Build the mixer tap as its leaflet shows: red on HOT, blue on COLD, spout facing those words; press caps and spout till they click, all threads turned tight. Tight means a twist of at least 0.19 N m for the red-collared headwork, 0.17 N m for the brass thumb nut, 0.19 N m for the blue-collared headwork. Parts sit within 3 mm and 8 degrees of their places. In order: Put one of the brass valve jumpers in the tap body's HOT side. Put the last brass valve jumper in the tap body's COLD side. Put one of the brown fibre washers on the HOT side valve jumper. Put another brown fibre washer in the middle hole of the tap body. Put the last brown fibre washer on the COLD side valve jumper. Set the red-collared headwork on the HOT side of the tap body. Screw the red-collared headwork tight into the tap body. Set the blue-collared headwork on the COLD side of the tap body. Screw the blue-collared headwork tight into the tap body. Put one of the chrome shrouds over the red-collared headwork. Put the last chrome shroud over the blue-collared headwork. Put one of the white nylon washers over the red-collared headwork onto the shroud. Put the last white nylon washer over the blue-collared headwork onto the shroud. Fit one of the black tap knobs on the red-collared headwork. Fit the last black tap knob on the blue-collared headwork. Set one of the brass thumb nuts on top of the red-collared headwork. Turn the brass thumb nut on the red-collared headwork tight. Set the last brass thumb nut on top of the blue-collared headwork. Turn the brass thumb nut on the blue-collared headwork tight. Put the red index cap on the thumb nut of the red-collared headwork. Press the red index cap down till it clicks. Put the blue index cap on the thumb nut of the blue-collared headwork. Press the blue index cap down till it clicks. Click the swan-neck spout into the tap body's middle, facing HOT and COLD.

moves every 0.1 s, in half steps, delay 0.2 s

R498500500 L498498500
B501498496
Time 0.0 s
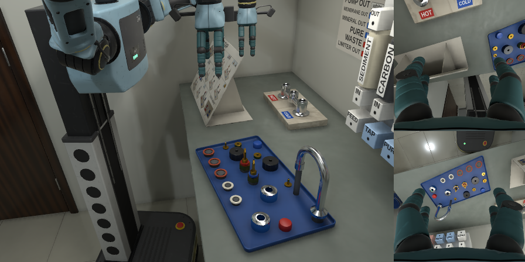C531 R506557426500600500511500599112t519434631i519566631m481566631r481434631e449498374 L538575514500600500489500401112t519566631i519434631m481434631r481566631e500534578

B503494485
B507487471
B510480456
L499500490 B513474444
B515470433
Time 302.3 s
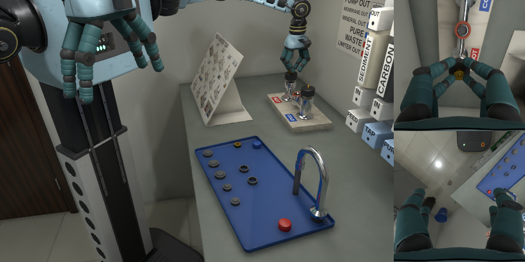C531 R469536353500600500561500580112t519434631i519566631m481566631r481434631e394478337 L589605536500600500403500475011t519514631i519486631m481485632r481514631e516524536

L512498516500360500500
L510498517500358500500
L505498520500358500500
L502496521502358499500
L498498522502358499500
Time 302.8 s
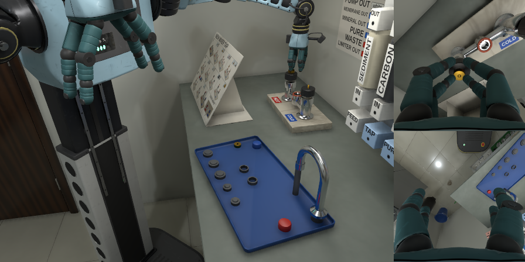C531 R469536353500600500561500580112t519434631i519566631m481566631r481434631e394478337 L592605539500600500461500408011t519514631i519486631m481485632r481514631e519525534

L494498521502358499500
L488498520500358500500
L484498519500358500500
L481498516500356500500
L477498514500356500500
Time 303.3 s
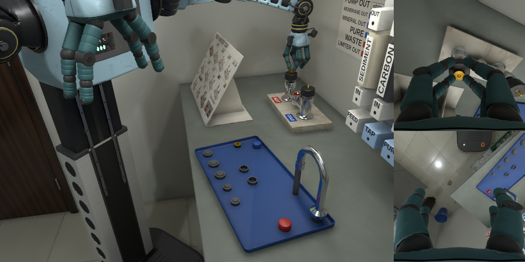C531 R469536353500600500561500580112t519434631i519566631m481566631r481434631e394478337 L592605543500600500553500415011t519514631i519486631m481485632r481514631e520526534

L476498510500356500500
Re500500500 L476496506500358500500e481494516
L475496501500358500500
L474498495500358500500
L475498491500358500500
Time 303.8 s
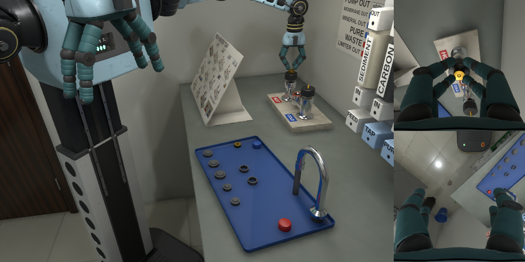C531 R469536353500600500561500580112t519434631i519566631m481566631r481434631e394478337 L588604545500600500600500495011t519514631i519486631m481485632r481514631e517524536

L477500487499358502500
L480498484499358502500
L484498481500356500500
L487498480500356500500
L491498479500356500500e495500505
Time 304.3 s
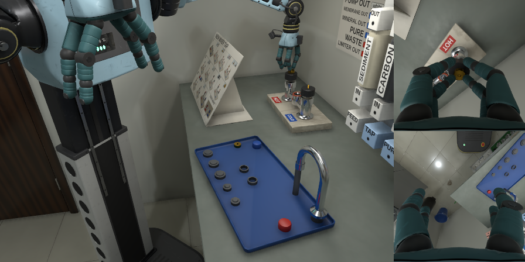C531 R469536353500600500561500580112t519434631i519566631m481566631r481434631e394478337 L584604543500600500561500579011t519514631i519486631m481485632r481514631e513522539

L494498478500358500500
L500498477500358500500
L504498478500358500500
L508498479500358500500
L512498480498358499500
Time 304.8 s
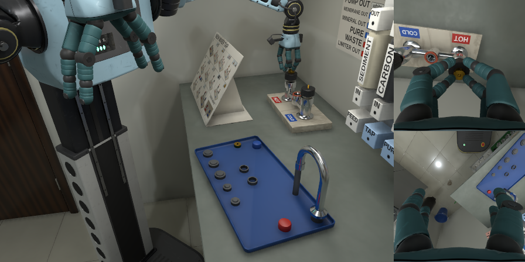C531 R469536353500600500561500580112t519434631i519566631m481566631r481434631e394478338 L583604539500600500470500595011t519514631i519486631m481485632r481514631e512521539

L513498485498364499500
L511498491500400500500
L505498495500440500500
hold
L498498499501492498500
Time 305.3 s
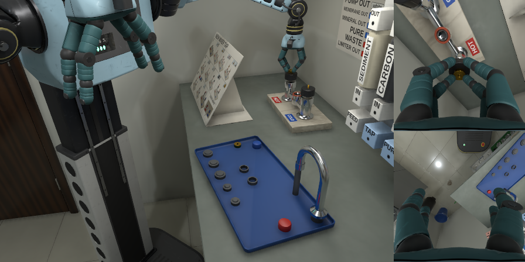C531 R469536353500600500561500580112t519434631i519566631m481566631r481434631e394478338 L586604536500600500408500539011t519514631i519486631m481485632r481514631e514522538

hold
hold
hold
L496504499
L496508501500508500500
L491510504500542500500
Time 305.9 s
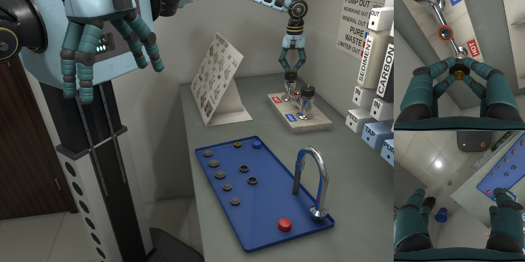C531 R469536353500600500561500580112t519434631i519566631m481566631r481434631e394478338 L586605536500600500406500533011t519514631i519486631m481485632r481514631e514522538

L485506508500584500500
L482506514500618500500m500501499
L483506518499636502500e489500509
L486506521499642502500e490502506
L490506522499644502500e495506505
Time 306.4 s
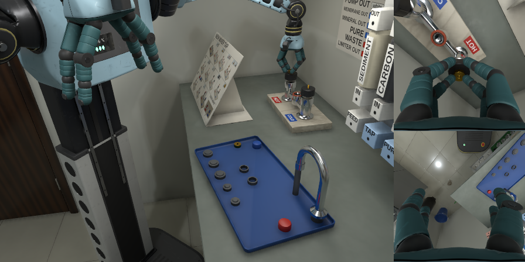C531 R469537352500600500561500580112t519434631i519566631m481566631r481434631e394478338 L585605537501600500422500562011t519514631i519486631m481485631r481514631e514521538

L494506523500644500500
L498506522500644500500m500502500
L504506524499644502500r500501501
L507504521499644502500
L511504520499644502500m500502500
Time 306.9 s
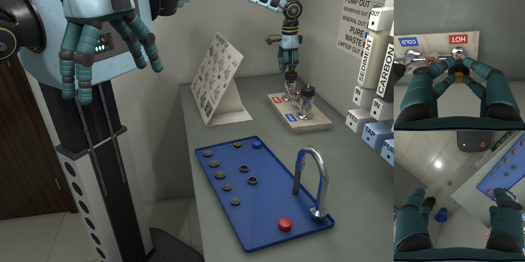C531 R469537353500600500561500580112t519434631i519566631m481566631r481434631e394478337 L583605541501600500505500600011t519514631i519486631m481485631r481513630e512521539

L514506516500644500500r500502501
L517506513500644500500
L518506509502644501500
L519506505502644501500
L521506500502646501500m500502499
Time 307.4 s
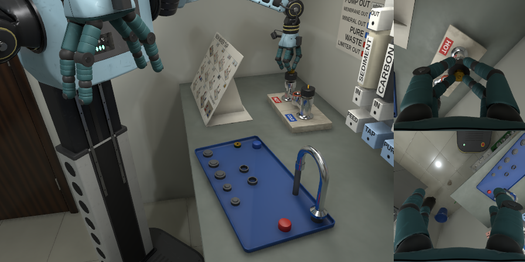C531 R469536353500600500561500580112t519434631i519566631m481566631r481434631e394478337 L585605545500600499585500553011t519514631i519486631m481485631r481514631e514523538

L522506496500646500500
L521506491500646500500m500502500r500501502
L518506488500644500500
L515506483502644499500
L512506480502644499500
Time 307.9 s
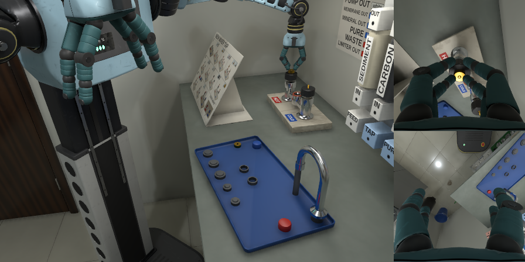C531 R469536353500600500561500580112t519434631i519566631m481566631r481434631e394478337 L590606545500600499592500460011t519514631i519486631m481486631r481514631e518525535

L508506479502644499500
L502506478500644500500r500502501
L498506477500644500500
L494506478500644500500
L489506478500646500500m500502499
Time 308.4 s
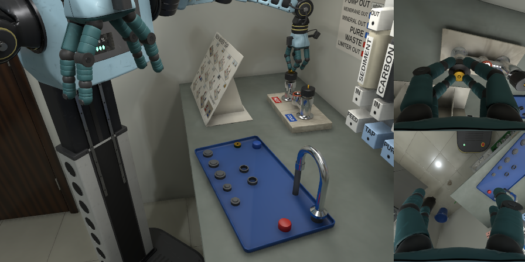C531 R469536353500600500561500580112t519434631i519566631m481566631r481434631e394478338 L592605542500600500520500402011t519514631i519486631m481486631r481514631e520526533

L485506479500646500500
L482506483500644500500m500502499
L479506486500644500500
Re498500499 L478504490498636499500e484496514
L483500495498602499500r500503501
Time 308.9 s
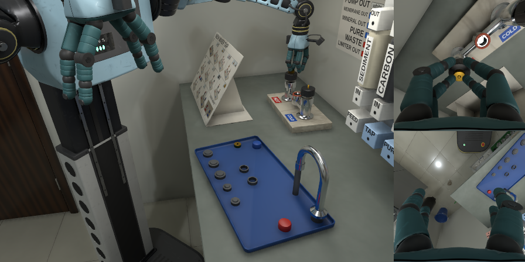C531 R469536352500600500561500580112t519434631i519566631m481566631r481434631e394478338 L591605537500600500431500428011t519514631i519486631m481486631r481513631e519525534

L488494499498560499500
L494492500
Lm500500501
Lm500499500r500500499
Lr500498499
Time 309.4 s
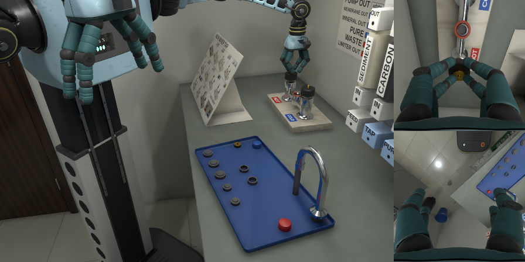C531 R469536353500600500561500580112t519434631i519566631m481566631r481434631e394478338 L589605536500600500402500482011t519514631i519486631m481487631r481515632e516524536

Lm500499500
hold
L498500501500494500500
L503498503500458500500
L509498505500416500500
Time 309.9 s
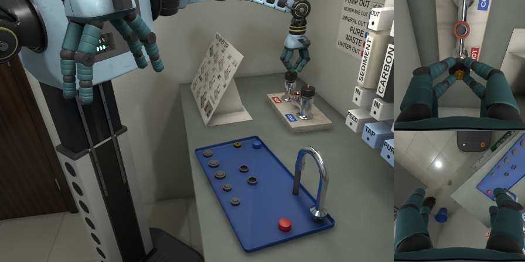C531 R469536353500600500561500580112t519434631i519566631m481566631r481434631e394478338 L589605536500600500401500483011t519514631i519486631m481486631r481514631e516524536

L514496508500382500500
L514498510500366500500
L512498516500360500500
L510498517500358500500
L505498520502358501500
